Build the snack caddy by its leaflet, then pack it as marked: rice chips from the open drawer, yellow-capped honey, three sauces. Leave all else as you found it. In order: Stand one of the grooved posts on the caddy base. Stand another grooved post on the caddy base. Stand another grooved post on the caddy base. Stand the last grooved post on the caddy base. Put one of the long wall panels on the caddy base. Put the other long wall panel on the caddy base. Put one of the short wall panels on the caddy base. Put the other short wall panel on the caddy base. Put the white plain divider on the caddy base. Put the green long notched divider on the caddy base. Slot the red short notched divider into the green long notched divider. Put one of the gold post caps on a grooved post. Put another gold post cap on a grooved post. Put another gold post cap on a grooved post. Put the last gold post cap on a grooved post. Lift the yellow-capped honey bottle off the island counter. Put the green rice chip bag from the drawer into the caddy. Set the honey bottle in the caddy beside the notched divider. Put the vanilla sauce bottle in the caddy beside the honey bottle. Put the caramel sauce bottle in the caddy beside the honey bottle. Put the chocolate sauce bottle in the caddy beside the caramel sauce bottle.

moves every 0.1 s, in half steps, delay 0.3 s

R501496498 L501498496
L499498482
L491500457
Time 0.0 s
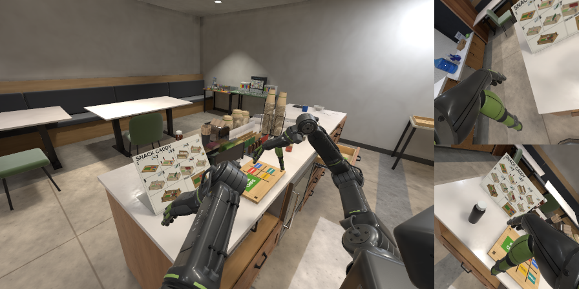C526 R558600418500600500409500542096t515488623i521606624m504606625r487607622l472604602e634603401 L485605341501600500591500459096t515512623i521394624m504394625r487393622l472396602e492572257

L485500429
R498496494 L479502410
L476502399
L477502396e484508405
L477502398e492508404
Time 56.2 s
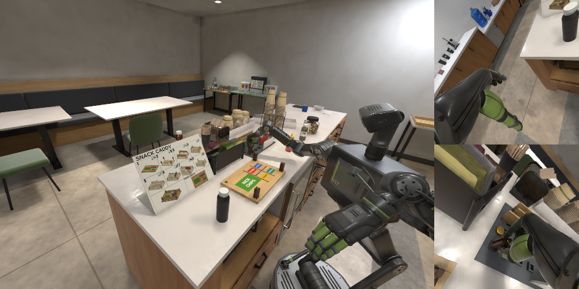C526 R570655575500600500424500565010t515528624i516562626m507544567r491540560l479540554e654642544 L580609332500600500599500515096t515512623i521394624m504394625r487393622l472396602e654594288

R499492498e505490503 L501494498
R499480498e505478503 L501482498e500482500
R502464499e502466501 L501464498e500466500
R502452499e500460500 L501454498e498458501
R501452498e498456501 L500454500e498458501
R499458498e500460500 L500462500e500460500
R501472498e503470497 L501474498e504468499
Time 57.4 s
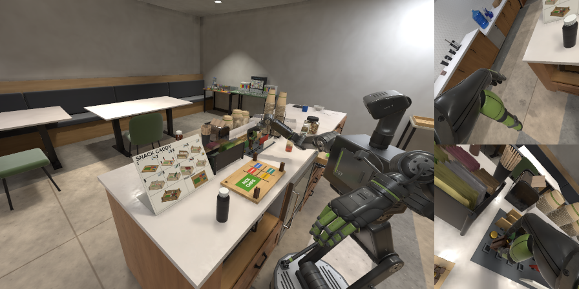C526 R570643575500600500424501565010t515528624i516562626m507544567r491540560l479540554e654629544 L580597332500600500599500515096t515512623i521394624m504394625r487393622l472396602e654581288

R501468498
R500440492502498501500
R498428465502488501500
R495432437500478500500
R492448417500470500500
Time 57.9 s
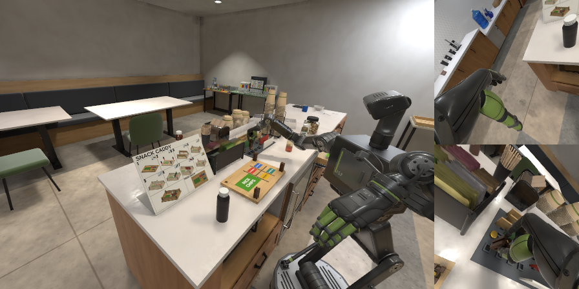C526 R570636574500600500423500564010t515528624i516562626m507544567r491540560l479540554e653626546 L580596332500600500599500515096t515512623i521394624m504394625r487393622l472396602e654581288

R489464407502464499500t501507498r499501499l500501500
R489472403502462499500t501508498i501493498m500500499l500501499e489484505
R489474401500462500500t501509498i501492498m500500498r499501498e490480507
R489476401498462501500t501510498i501490497m500500497r500501498l500501498e488474508
R489474403500462500500t501511497i501489496r500501498e483472507
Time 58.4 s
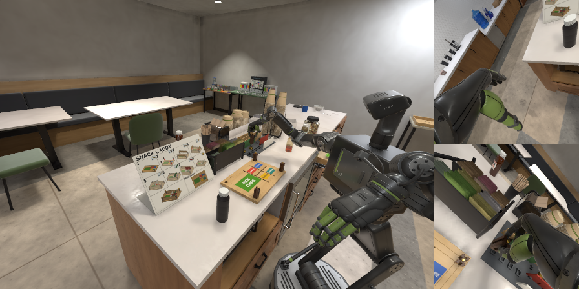C526 R567624553500600502408499540010t516529624i516562626m507544567r490541559l479541554e649622547 L580597332500600500599500515096t515512623i521394624m504394625r487393622l472396602e654581288

R489476403500462500500m500501498e481468508
R487476403498464501500t501511497r500501499l500500499
R482480407498464501500i502489497r500501499
R473488410500462500500
R459502419500462500500
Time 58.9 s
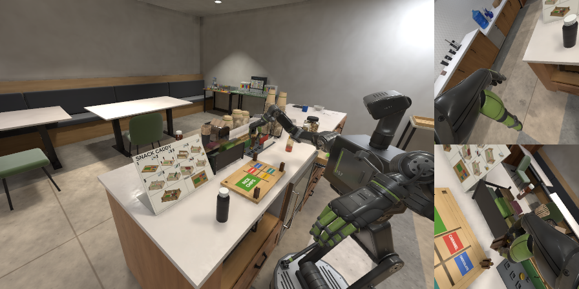C526 R564619529499600502400499509009t516529624i515561625m507545563r490542557l478542552e645613549 L580597332500600500599500515096t515512623i521394624m504394625r487393622l472396602e654581288

R444514427498464501500
R435524432498464501500
R432528433499462502500
R430528434499462502500e441400470
R430528434499464502500e427418457
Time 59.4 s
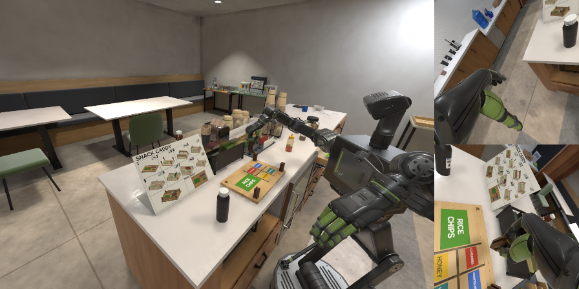C526 R551620505500600503404500471010t516529624i516561625m507545563r490543556l478542551e636591550 L580597332500600500599500515096t515512623i521394624m504394625r487393622l472396602e654581288

R430528434499464502500e418442450
R428528434499464502500e412466445
R428528434499464502500
R433532437499464502500
R444546448499470504500e427510445
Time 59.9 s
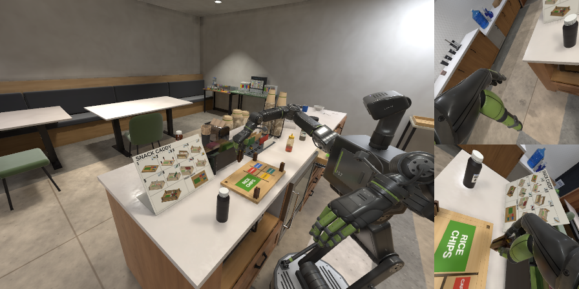C526 R534627488499600503418501443010t516529624i516561625m507545563r490543556l478542551e616570538 L580597332500600500599500515096t515512623i521394624m504394625r487393622l472396602e654581288

R460560464499480504500e444510452
R480558483499490502500e464512469
R495550497
R501536502501500502500t501509497i501491497
R501522502t500506499i500494499
